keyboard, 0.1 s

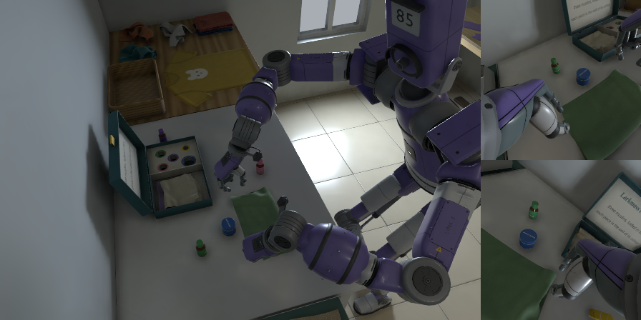R -60 899 747, 25 97 6, -93 25 -26, 19, tips 15 23 124, 15 71 125, 6 43 74, -10 40 66. L 22 910 526, 25 91 34, 96 -29 7, 13, tips 15 -27 124, 15 -67 125, 6 -43 74, -10 -40 66. Base. Camera 971, -3 72 69, 100 5 0

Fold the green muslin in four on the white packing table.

R> d3 r4 s1 q3 j1 L> d1 r4 s1 k1 e1 j1 x1
